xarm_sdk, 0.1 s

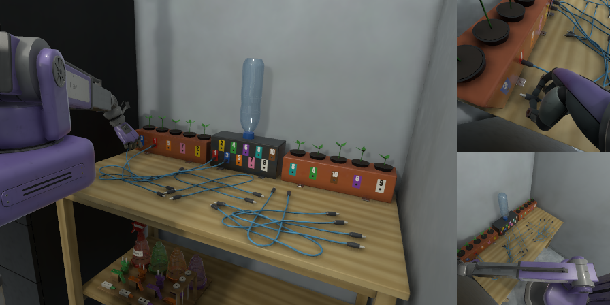R 758 314 36, 43 30 -85, -8 -93 -36, 0, tips 17 36 105, 21 56 103, 7 32 70, -8 28 63, -17 31 56. Base. Camera -312 -573 444, 89 35 -30, 38 -92 5
arm.set_servo_cartesian([758.3, 314.2, 35.6, -156.9, -21.9, -13.8])
arm.set_gripper_position(0)
arm.move_thumb(16.8, 36.3, 105.3)
arm.move_index(20.6, 56.4, 103.0)
arm.move_middle(7.0, 32.1, 69.7)
arm.move_ring(-7.5, 28.4, 63.3)
arm.move_little(-17.2, 30.7, 56.3)
base.move(0.0, 0.0, 0.0)

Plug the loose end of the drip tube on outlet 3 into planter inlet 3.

arm.set_servo_cartesian([770.4, 313.1, 36.2, -157.2, -21.4, -18.7])
arm.set_gripper_position(5)
arm.move_thumb(19.9, 50.4, 95.4)
arm.move_index(21.4, 45.1, 95.7)
arm.move_middle(7.0, 32.1, 69.8)
arm.move_ring(-7.9, 28.6, 61.5)
arm.move_little(-16.7, 30.7, 57.3)
